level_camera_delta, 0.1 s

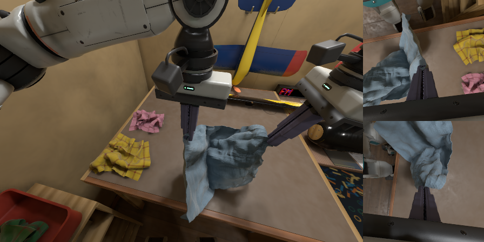R 242 258 190, -20 98 5, 22 -1 97, 2. L 19 254 203, 0 100 1, -96 0 27, 2. Base. Head 0 45. Camera 1307, 0 71 71, 100 0 0

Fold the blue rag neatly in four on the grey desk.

R504484488499500498498 L486487492499518500498 B500500500 E501500
